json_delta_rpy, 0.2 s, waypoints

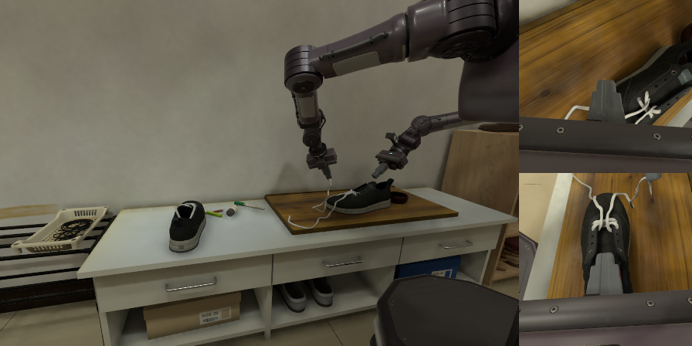R 494 -6 556, -9 76 -64, 99 12 0, 0. L 564 167 542, 20 -53 -82, -59 -74 33, 0. Base. Camera -331 704 808, 94 -25 -25, -25 -97 2

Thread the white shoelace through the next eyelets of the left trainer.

{"right": {"position": {"x": -0.1, "y": 0.0, "z": 0.0}}, "left": {"position": {"x": -31.5, "y": -22.2, "z": 14.5}, "rotation": {"roll": 0.4, "pitch": 10.9, "yaw": 9.6}}, "base": {"forward": 0.1, "left": 0.0, "turn_left": 0.0}}
